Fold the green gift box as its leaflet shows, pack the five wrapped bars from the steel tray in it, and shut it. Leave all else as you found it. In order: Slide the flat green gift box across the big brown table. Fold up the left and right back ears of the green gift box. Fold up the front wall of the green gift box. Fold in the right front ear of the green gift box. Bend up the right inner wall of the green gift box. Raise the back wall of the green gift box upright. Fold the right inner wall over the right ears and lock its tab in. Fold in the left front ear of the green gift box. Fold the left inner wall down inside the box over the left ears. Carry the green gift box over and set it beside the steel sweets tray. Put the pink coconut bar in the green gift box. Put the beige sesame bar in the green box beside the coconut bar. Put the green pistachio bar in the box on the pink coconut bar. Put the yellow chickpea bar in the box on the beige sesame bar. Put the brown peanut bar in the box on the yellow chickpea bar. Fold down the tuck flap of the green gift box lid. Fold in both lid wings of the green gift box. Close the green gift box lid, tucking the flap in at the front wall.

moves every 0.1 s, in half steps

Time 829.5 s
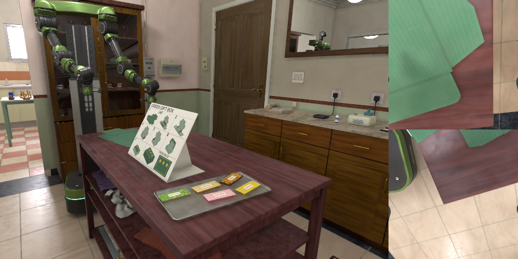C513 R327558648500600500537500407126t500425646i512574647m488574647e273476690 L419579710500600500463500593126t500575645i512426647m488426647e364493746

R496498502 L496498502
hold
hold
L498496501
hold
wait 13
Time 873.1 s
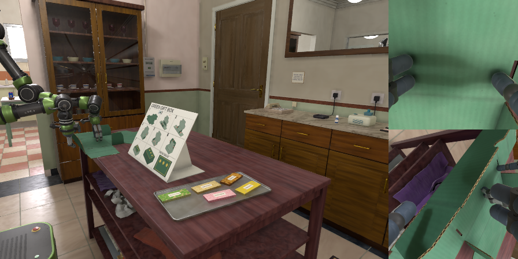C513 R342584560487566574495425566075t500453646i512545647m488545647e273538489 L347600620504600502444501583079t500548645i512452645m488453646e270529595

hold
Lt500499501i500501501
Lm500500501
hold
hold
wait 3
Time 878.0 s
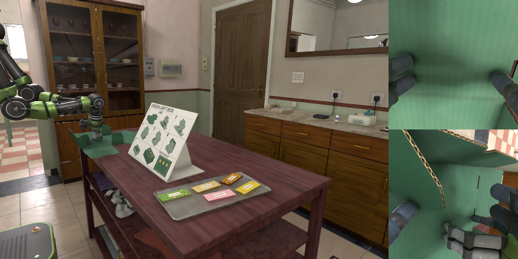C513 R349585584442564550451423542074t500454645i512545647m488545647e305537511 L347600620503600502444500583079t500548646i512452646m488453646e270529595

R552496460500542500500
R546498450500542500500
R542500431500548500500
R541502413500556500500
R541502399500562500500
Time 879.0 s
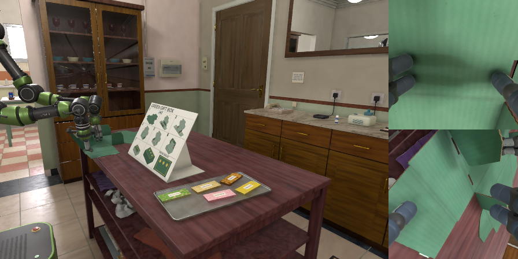C513 R369587547494564577496423564074t500454645i512545647m488545647e288540497 L347600620503600502444500583079t500548646i512452646m488453646e271529595

R517532403499522498500
R510538413
R505528441
R502516471
hold
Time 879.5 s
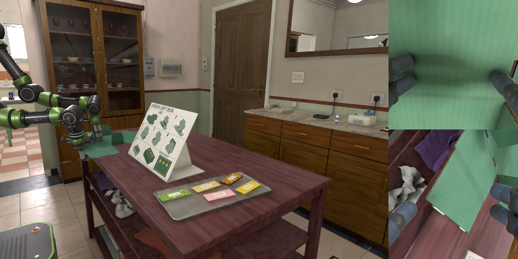C513 R371592533500564577500423564074t500454645i512545647m488545647e285540497 L347600620503600502444500583079t500548646i512452646m488453646e271529595

hold
hold
R496516506
R496532511
R495538519
R497530528
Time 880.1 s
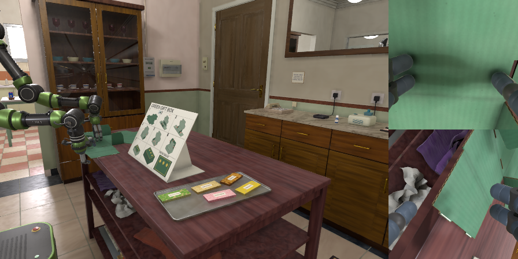C513 R371596534500564577500423564074t500454645i512545647m488545647e285540497 L347600620503600502444500583079t500548646i512452646m488453646e271529595

R498516536
R498506540
R498500545
R497498543
R500488535
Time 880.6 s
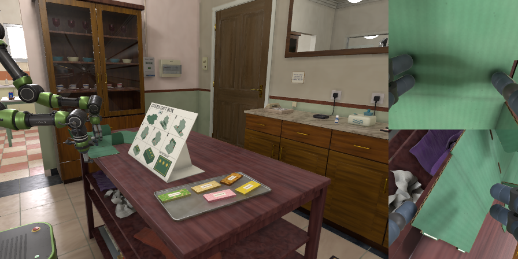C513 R371599543500564577500423564074t500454645i512545647m488545647e286540497 L347600620503600502444500583079t500548646i512452646m488453646e271529595

R500476524
R499460513
R500450509500498500500
R500440511500496500500
R501432517500494500500
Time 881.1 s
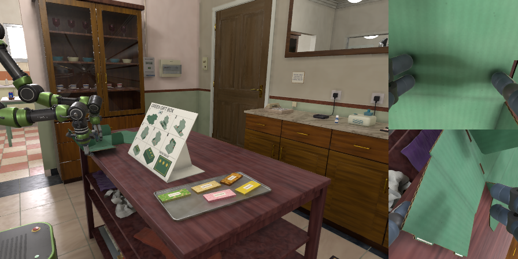C513 R371591546499564576499424564075t500453645i512545647m488545647e287540497 L347600620503600502444500583079t500548646i512452646m488453646e271529595

R498426525500490500500
R493422534502486499500
R487420541505484496500
R481422547506482493500
R476426554507482491500t500502500
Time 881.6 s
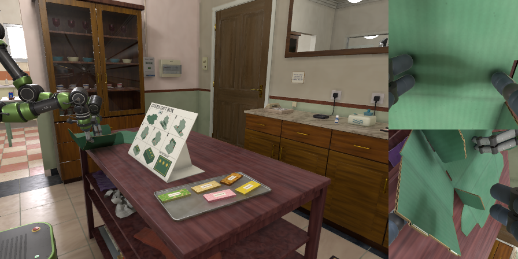C513 R369573554493563577490423563076t500452645i512545647m488545647e290539497 L347600620503600502444500583079t500548646i512452646m488453646e271529595

R470432561508482488500
R466440567508482488500
R462450569508482488500
R460460568507488491500t500503501
R455470563507494491500
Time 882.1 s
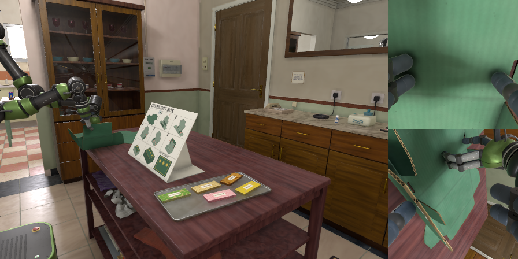C513 R361561568489560579477421557075t500453646i512545647m488545647e290539498 L347600620503600502444500583079t500548646i512452646m488453646e271529595

R456478559
R461486550t500502500
R474492535
R487494516
R500476500
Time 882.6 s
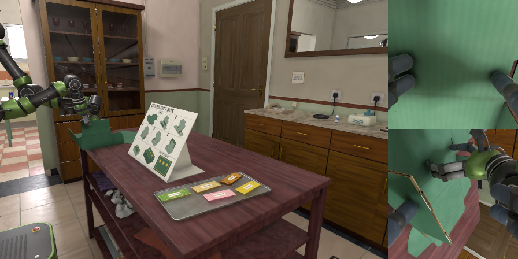C513 R355558576490559580475421556074t500454646i512545647m488545647e288540497 L347600620503600502444500583079t500548646i512452646m488453646e271529595

R507456491
R511440484t500501499
R511440484
R509456490t500500499
Rt500499500
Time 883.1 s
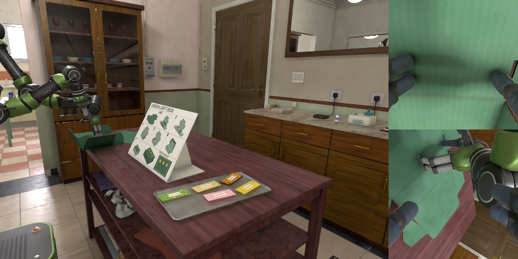C513 R357548573491559580475421556073t500455645i512545647m488545647e292539499 L347600620503600502444500583079t500548646i512452646m488453646e271529595

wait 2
R498500501
hold
Rt500509500i500492500m500492500 L492512501t500492500i500508501m500508500
Rt500512500i500488500m500488500 L492496501t500481498i500516500m500516499
R496510515497496497500t500512500i500488500m500488500 L490478507498500501500t500470495i500525498m500524497
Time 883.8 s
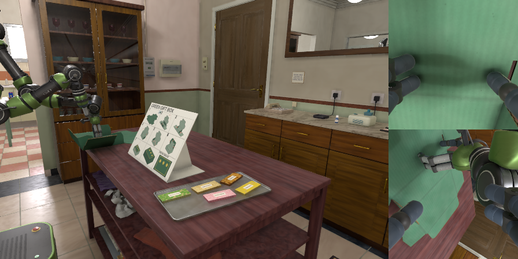C513 R358548573490559580475421556058t500462645i512537647m488537647e292539500 L346599620503600502444500583060t500538645i512459646m488462646e270529595

R488526542491490493500t500503500i500498500m500498500 L486462517494500502500t500469492i500528496m500524496
R480542565484484489500t500512498i500491499m500491499 L479452533488498503500t500473492i500526495m500524495
R479552577481482486500t500502500i500498500m500498500 L470458552480496504500t500480493i500521495m500521495
R482546569484484487500t500512497i500490498m500490498 L471472554480496504500t500510507i500497504m500497504
R488530542t500498501i500499500m500499500 L481486537486498504500m500490505
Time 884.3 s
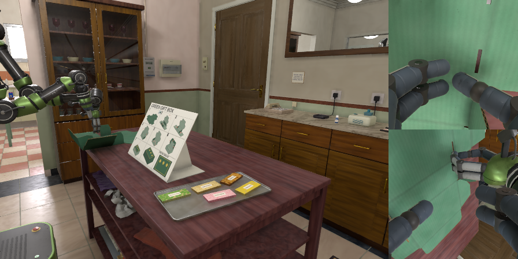C513 R355556585487568572464429560043t500471644i512530646m488530646e295539504 L342592627501600492443507582002t500508638i512488642m488489642e268530598

R495512518
Ri500503501
Lt500502500
R496500502500498500500 L498496501500500500500
R494508511497496497500 L495494513494500501500
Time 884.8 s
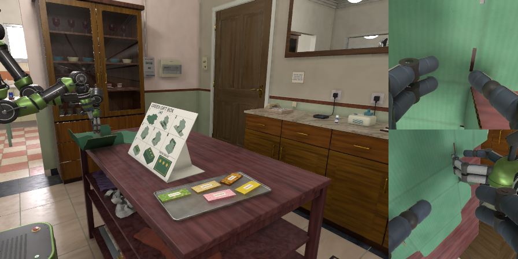C513 R354558588486569571462430561044t500469645i512530647m488530646e296539505 L342591629500599490442508581030t500524645i512477647m488477646e268530600

R491516524494492496500 L491490526490498502500
R489522531491492495500 L488488533488498503500
R486528539489490494500 L495488533488498503500
R485538550488488492500 L512490538490498507500
R483548562487486490500 L533494540491500508500
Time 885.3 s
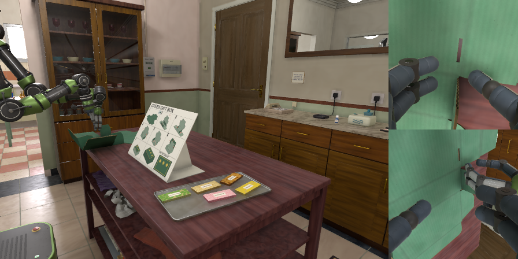C513 R352564596484575564454437562044t500469645i512530647m488530646e298538509 L342589636497598481441513580030t500524645i512477647m488477646e271528604

R482558564488488492500 L547496543491500510500
R484564559491490493500 L553498542491500510500
R486568552 L555498541491500510500
R485570546 L548498536493500509500
R485570541499500498500 L528496520
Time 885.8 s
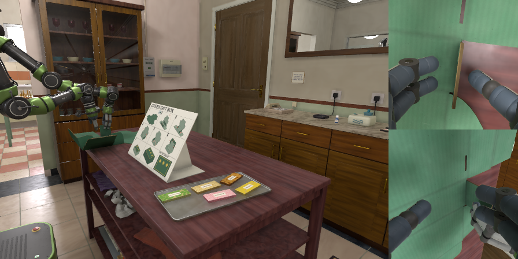C513 R349578608483579559449442563044t500469645i512530647m488530646e300537515 L353589645489596475440514579030t500524645i512477647m488477646e290511614

R486568539
R488562532 L498498501
R490556526 L497498499
R493546518
R495538513
